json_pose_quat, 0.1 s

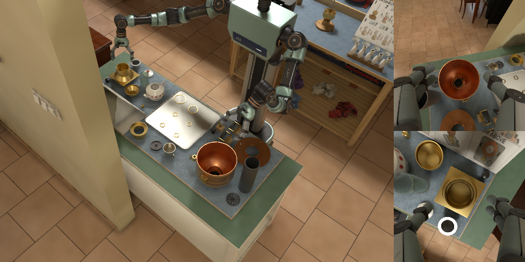R 515 -644 157, 22 14 -97, 52 -86 0, 101, tips 0 -59 145, 12 59 147, -12 59 147. L 662 280 387, 68 -19 -71, -26 -96 0, 89, tips 0 54 146, 12 -52 147, -12 -52 147. Base. Camera 1532 776 1664, -48 -38 -80, -65 75 4
{"right": {"position": [0.515, -0.644, 0.157], "rotation": [0.036, -0.955, -0.266, -0.126], "gripper": 0.101, "thumb": [0.000, -0.059, 0.145], "index": [0.012, 0.059, 0.147], "middle": [-0.012, 0.059, 0.147]}, "left": {"position": [0.662, 0.280, 0.387], "rotation": [0.052, 0.916, -0.122, 0.379], "gripper": 0.089, "thumb": [0.000, 0.054, 0.146], "index": [0.012, -0.052, 0.147], "middle": [-0.012, -0.052, 0.147]}, "base": [0.000, 0.000, 0.000]}

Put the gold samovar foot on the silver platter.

{"right": {"position": [0.518, -0.643, 0.146], "rotation": [0.036, -0.956, -0.262, -0.126], "thumb": [0.000, -0.060, 0.145], "index": [0.012, 0.059, 0.146], "middle": [-0.012, 0.059, 0.146]}}
